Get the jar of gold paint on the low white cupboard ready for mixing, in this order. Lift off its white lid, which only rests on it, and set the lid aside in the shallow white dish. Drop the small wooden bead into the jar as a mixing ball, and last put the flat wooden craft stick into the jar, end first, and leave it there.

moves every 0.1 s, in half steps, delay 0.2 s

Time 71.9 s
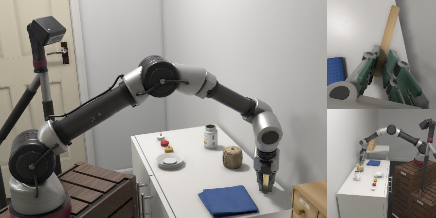C520 R581688580508594532597500475017

hold
R497466501498498499500
R495432504496496498500
R488406523489490494500
R478412543482484491500
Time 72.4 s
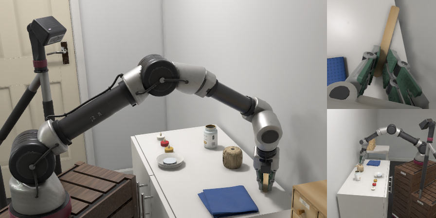C520 R581684580509594533597499475017

R472426560474478489500
R469440565472476488500
R468448567472474488500
R468450567472474485500
R468450567472474485500
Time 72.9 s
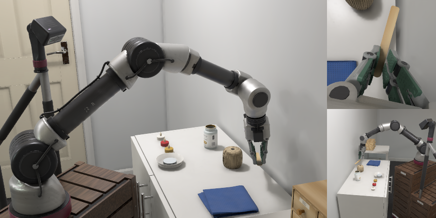C520 R576666592512598517599489493017

R467450568472474485500
R468450567473474486500
R470450568472474485500
R470450568472474485500
R470450568472474485500
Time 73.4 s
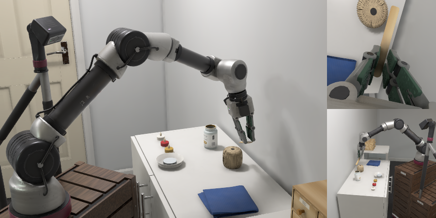C520 R569654609522597496596479520017

R468450567472474488500
R468450567472474488500
R470450568472474485500
R470452568472474485500
R470452568472474485500
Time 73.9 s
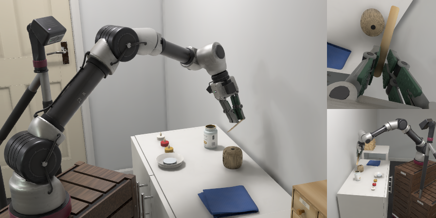C520 R562642627536591479585477547017

R469452569473474486500
R468456571473474486500
R467462573472474485500
R466474575472474485500
R464484578472474485500
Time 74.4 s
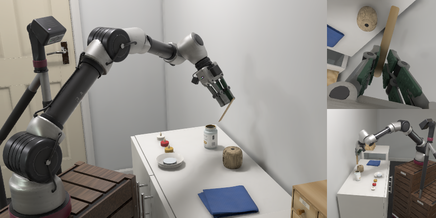C520 R555631645552579468569482570017

R467502577472474485500
R468518576472474488500
R472530562474476489500
R478532547480480490500
R487522525488488492500
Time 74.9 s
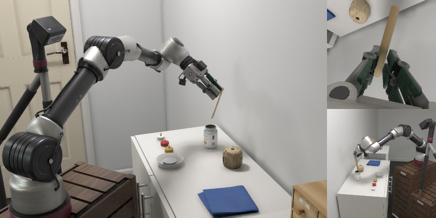C520 R547631665568564464550496586017

hold
hold
hold
hold
hold
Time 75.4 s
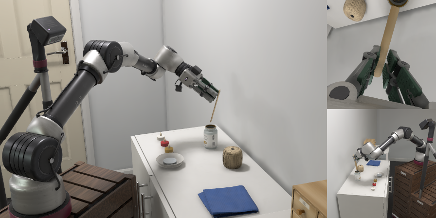C520 R546635669573558464544500590017

R496496498
hold
R497494496
hold
hold
